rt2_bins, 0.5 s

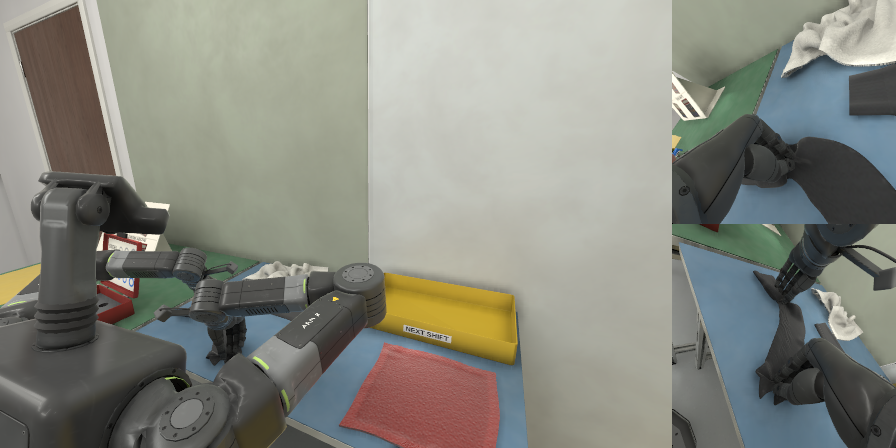R 390 41 16, -1 0 -100, 85 53 0, 0, tips 15 37 126, 22 51 126, 4 51 125, -13 47 121, -27 49 110. L 535 209 16, -1 0 -100, -85 -53 1, 0, tips 15 -37 125, 21 -50 126, 3 -48 125, -12 -47 122, -27 -49 110. Base. Camera -108 -483 523, 89 37 -27, 38 -93 -3

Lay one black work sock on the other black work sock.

0 141 115 165 128 128 128 255 127 122 131 129 131 129 128 128 128 128 128 128 128 128 128 143 114 164 128 128 128 255 127 134 131 128 125 129 128 127 129 128 128 128 128 128 128 128 128 128
